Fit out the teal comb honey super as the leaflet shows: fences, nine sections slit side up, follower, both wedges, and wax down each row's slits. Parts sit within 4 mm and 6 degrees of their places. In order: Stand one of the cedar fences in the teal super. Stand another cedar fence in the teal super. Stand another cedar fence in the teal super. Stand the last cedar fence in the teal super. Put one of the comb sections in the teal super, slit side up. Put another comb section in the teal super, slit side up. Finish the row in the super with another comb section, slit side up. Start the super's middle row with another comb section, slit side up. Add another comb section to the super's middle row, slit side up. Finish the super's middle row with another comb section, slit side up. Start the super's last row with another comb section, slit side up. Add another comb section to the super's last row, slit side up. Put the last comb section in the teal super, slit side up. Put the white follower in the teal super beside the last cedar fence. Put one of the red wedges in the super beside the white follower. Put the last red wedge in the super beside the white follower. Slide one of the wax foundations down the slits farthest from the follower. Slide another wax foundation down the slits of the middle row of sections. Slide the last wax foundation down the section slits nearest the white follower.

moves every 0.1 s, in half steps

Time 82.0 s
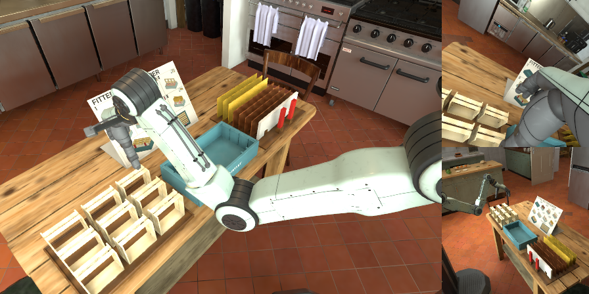C544 R438632385500600500440500580115t519487648i527625649m505626650r484626645e512640347

hold
Rm500498500
Ri497500500m500477498r500488501
Ri495500500m501448482r500451492
Ri493500499m502436455r502430465
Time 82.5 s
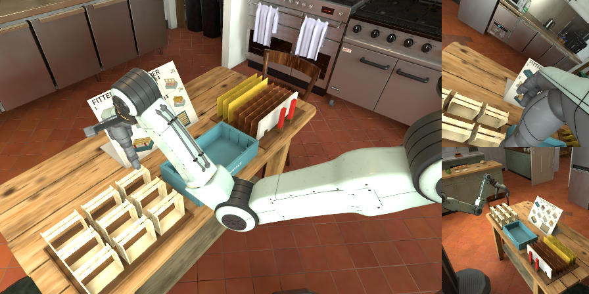C544 R438632385500600500440500580098t519487648i523624649m506585640r483591643e512640347

Rm502454450r503441438
Rm502480465r504473445
Rm501496486
Rm500498492r500500491
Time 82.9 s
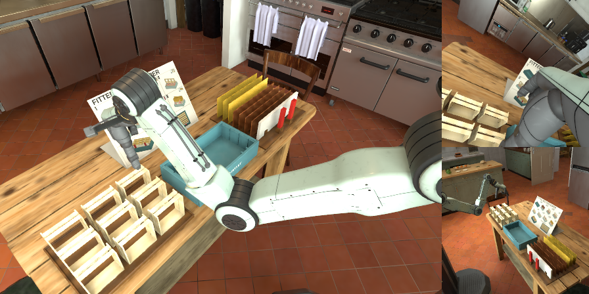C544 R438632385500600500440500580080t520487647i520621650m508553595r487549581e512640347

Ri500501500m500500494
R500500500501494501500t500503501i500497500
R501500499503484503500t500507501i500494500
R503500500504478504500t500510501i500491500
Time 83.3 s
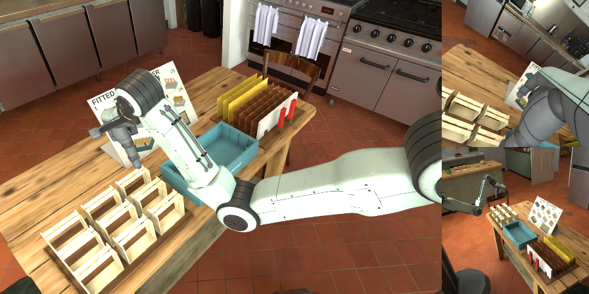C544 R438632385499600502434498575073t520492649i520615650m508553590r487548580e513641347

R503500500504478504500t500511500i500490500
R500500500504478504500t500510500i500490500
R500500500501478504500t500510500i500490500
R501500499501478504500t500511500i500490500
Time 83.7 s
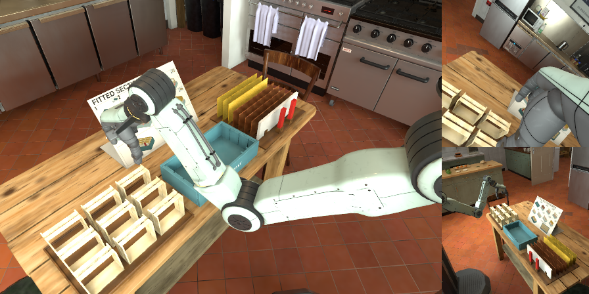C544 R438632385495600504422494563053t520505649i520603650m508553590r487548580e516644349

R503500500504476504500t500511500i500489500
R501500501503482503500t500511500i500489500
Rt500510500i500489500
Rt500510500i500489500
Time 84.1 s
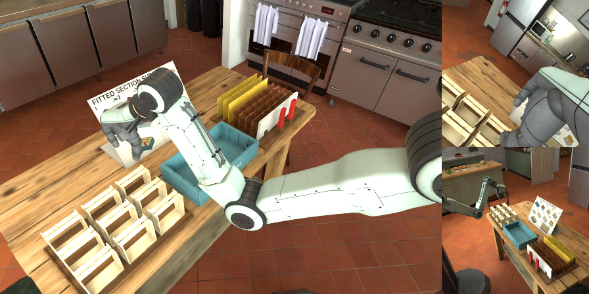C544 R438632385493600505417491554033t520519649i520589650m508553590r487548580e518645351

Rt500510500i500489500
Rt500510500i501489500
Rt500510500i501489500
Rt500510500i501494500 B501500497
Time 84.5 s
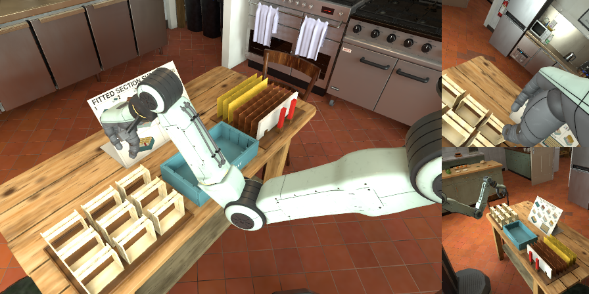C544 R438632385493600505417492555014t520531649i521575650m508553589r487548580e518645351

Rt500511500i500496500 B506500487
R500500500t500506498i501492498m500500499r500500499 B512500473
R500502506t500499500i500498500m500499500r499500500 B518499460
Rt499500500m500500501r500500501 B522499451
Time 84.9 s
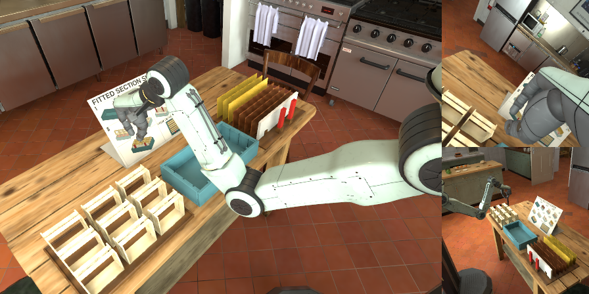C544 R443632405494600506422491562005t520537648i522570650m508552589r486548579e519645360

R502502507t500502500i500499500m500500501r500500501 B524499446
Rt501513497i502488496m500500497r500500497 B524499445
Rt500502500i500501500m500500499r500500499 B523499447
R501498498 B521499453
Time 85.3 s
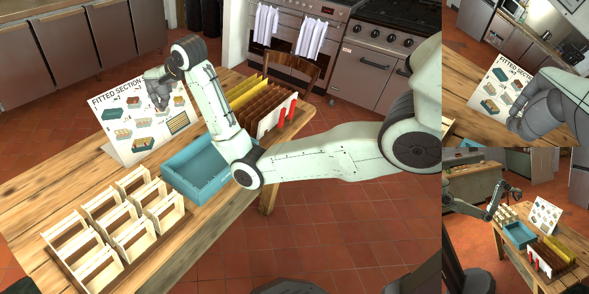C544 R455632438494600506433492574000t520543647i522567649m508552588r486548578e523645382

Rm500500502r500500502 B516499463
R499498497i499503501 B510500476
B504500491
R497496492
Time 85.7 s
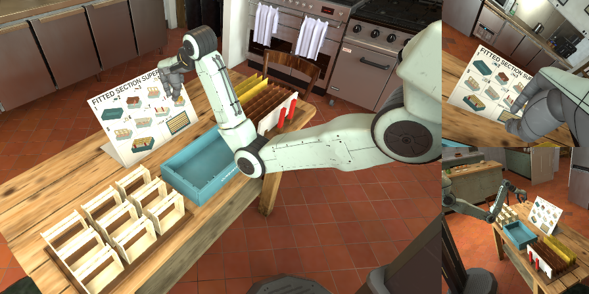C544 R461632449495600506438492578003t519540648i521572650m508552590r486548580e527645392

R498498495
hold
hold
hold
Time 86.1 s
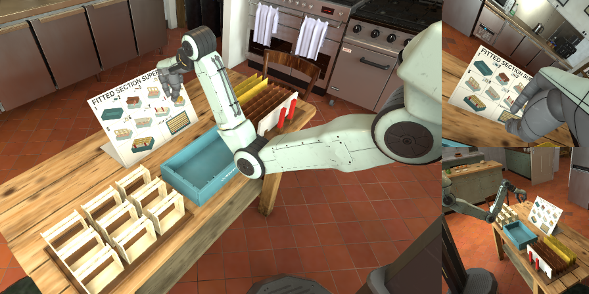C544 R460632449495600507438492578003t519540648i521572650m508552590r486548580e526645391

hold
hold
R509504509
R520510523
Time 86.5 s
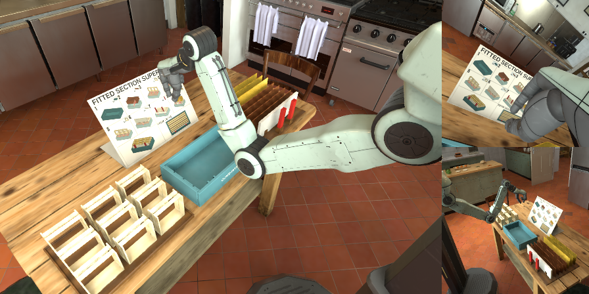C544 R462632450495600507438492578003t519540648i521572650m508552590r486548580e527646392

R536516539
R550520552
R560526564
R565530571
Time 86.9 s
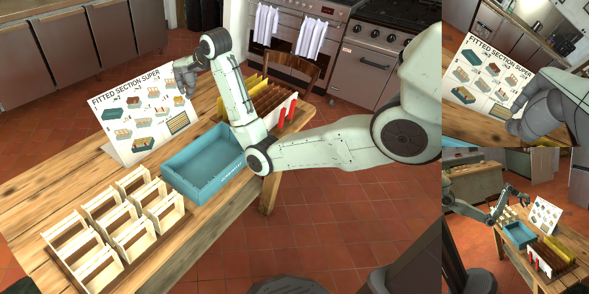C544 R471637460495600507438492578003t519540648i521572650m508552590r486548580e534648396

R569530573
R569530573
R569532573
R567530572
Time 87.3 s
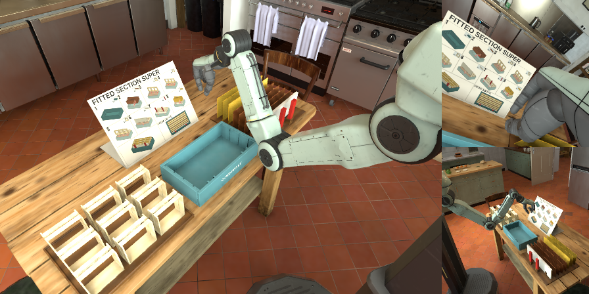C544 R488644478495600506438492578003t519540648i521572650m508552590r486548580e545650402

R569530573
R569530573
R569530573
R569528573
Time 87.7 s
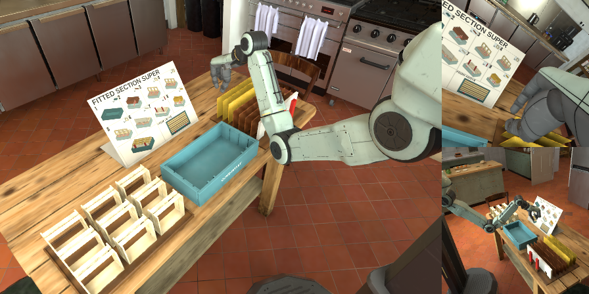C544 R503651494495600506438492578003t519540648i521572650m508552590r486548580e554649408

R567530572
R567530572
R568530575
R568528575
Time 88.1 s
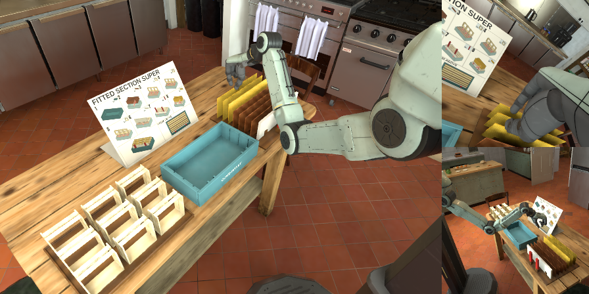C544 R518658511495600506438492578003t519540648i521572650m508552590r486548580e563646414

R567530572
R569530573
R567530572
R565534571
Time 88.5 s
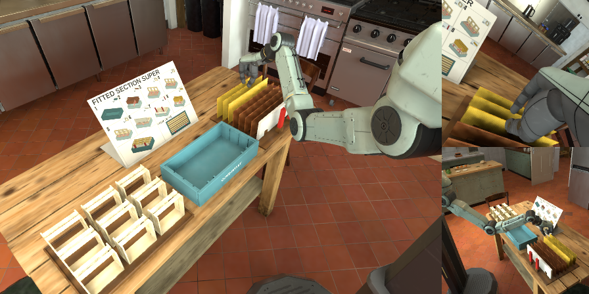C544 R532665527495600506438492578003t519540648i521572650m508552590r486548580e570640422

R562544567
R557554560
R540564545
R524568528
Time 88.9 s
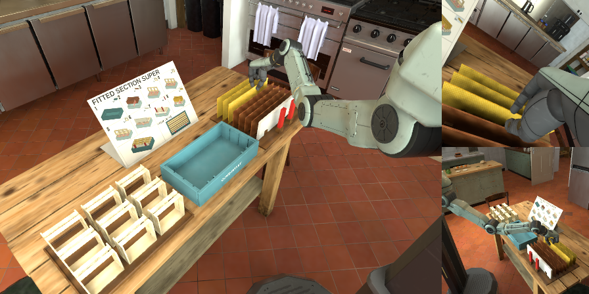C544 R543678538494600505438492578003t519540648i521572650m508552590r486548580e576631429

R510556512
R501536503
R496518498
hold
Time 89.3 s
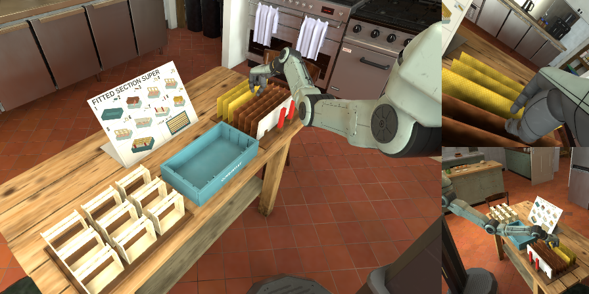C544 R544684539495600506438492578003t519540648i521572650m508552590r486548580e577631429

hold
R500500500
R500502500
R502512501
R504524502502498501500
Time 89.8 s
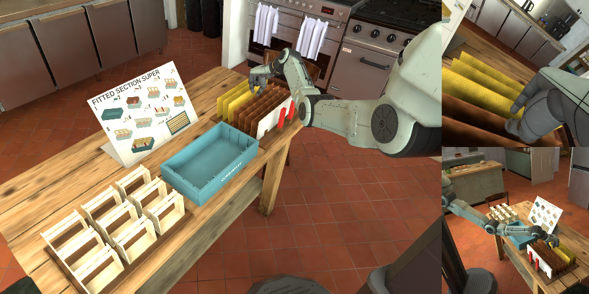C544 R544685539495600507438491578003t519540648i521572650m508552590r486548580e577631429

R504530502
R502530501
R500522500
R500512500
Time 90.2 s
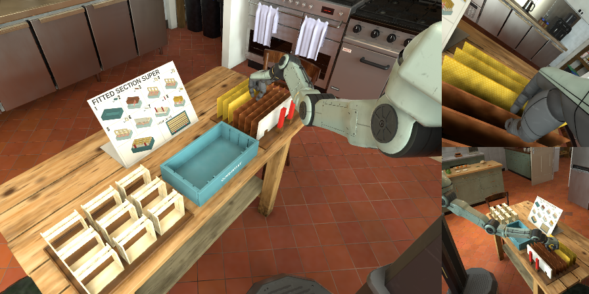C544 R545692539494600507437491577003t519540648i521572650m508552590r486548580e577631430

R498504499
hold
R500500500
hold
Rt500502500i500497500
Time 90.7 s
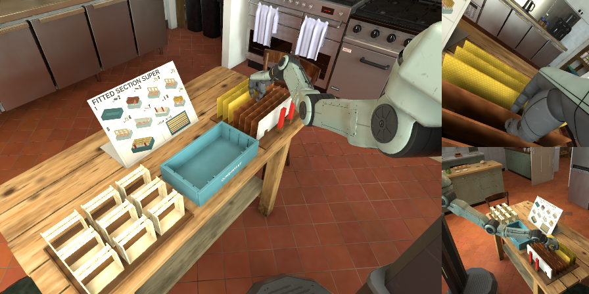C544 R545692539494600507437491577003t519540648i521572650m508552590r486548580e577631430

Rt500505500i501494500
Ri501494500
Rt500504500i501494500
Rt500504500i501495500
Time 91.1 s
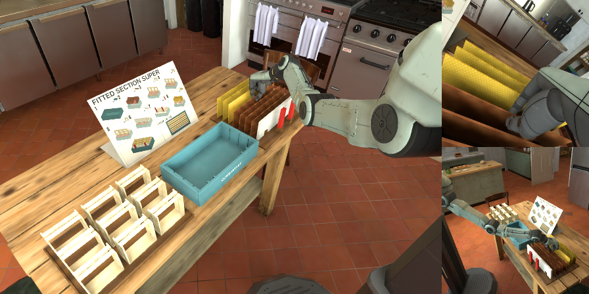C544 R545692539494600507437491577000t519545649i522566651m508552590r486548580e577631430

Rt500504500
Rt500501500
Rt500503499i500494498m500500497r500500497
Rm500499496r500500496
